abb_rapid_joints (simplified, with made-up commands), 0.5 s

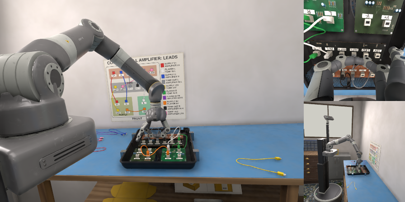R joints -30 62 -41 94 -111 -55 46, 637 11 56, -1 3 -100, -37 93 3, 0, tips 0 -11 158, 30 105 171, 0 7 160, -30 105 171. Torso joints 885. Base. Camera -128 -424 437, 85 50 -19, 49 -87 -8
MoveAbsJ [-29.5,61.6,-40.7,94.0,-111.0,-55.3,46.1], v10, fine, tool0;
g_MoveTo 0.0;
Set_thumb [0.0,-10.5,157.9];
Set_index [30.3,105.3,171.0];
Set_middle [0.0,6.9,160.1];
Set_ring [-30.3,105.4,170.7];
Set_torso [885.4];
Set_base [0.0,0.0,0.0];

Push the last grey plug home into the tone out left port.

MoveAbsJ [-28.9,62.6,-40.1,93.2,-110.6,-55.3,46.0], v10, fine, tool0;
Set_thumb [0.0,5.3,146.5];
Set_index [30.3,96.3,175.7];
Set_middle [0.0,-20.0,140.3];
Set_ring [-30.3,94.4,176.1];
